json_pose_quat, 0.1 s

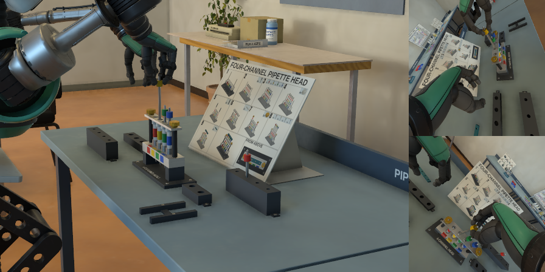R 466 17 256, 4 -1 -100, 97 25 3, 9, tips 15 34 124, 24 57 126, 6 59 126, -10 41 61, -22 40 55. L 489 220 220, 0 0 -100, -49 87 0, 37, tips 15 -21 124, 24 -73 125, 6 -73 125, -10 -40 66, -21 -39 60. Base. Camera -206 -1621 548, 43 87 -24, 90 -44 0
{"right": {"position": [0.466, 0.017, 0.256], "rotation": [0.019, 0.612, 0.791, 0.006], "gripper": 0.009, "thumb": [0.015, 0.034, 0.124], "index": [0.024, 0.057, 0.126], "middle": [0.006, 0.059, 0.126], "ring": [-0.010, 0.041, 0.061], "little": [-0.022, 0.040, 0.055]}, "left": {"position": [0.489, 0.220, 0.220], "rotation": [0.000, 0.253, -0.968, -0.001], "gripper": 0.037, "thumb": [0.015, -0.021, 0.124], "index": [0.024, -0.073, 0.125], "middle": [0.006, -0.073, 0.125], "ring": [-0.010, -0.040, 0.066], "little": [-0.021, -0.039, 0.060]}, "base": [0.000, 0.000, 0.000]}

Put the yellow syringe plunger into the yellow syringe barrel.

{"right": {"position": [0.466, 0.017, 0.251], "gripper": 0.000, "thumb": [0.016, 0.039, 0.123], "index": [0.024, 0.054, 0.125], "middle": [0.006, 0.056, 0.124], "little": [-0.021, 0.040, 0.055]}, "left": {"thumb": [0.016, -0.021, 0.125], "middle": [0.006, -0.072, 0.125]}}
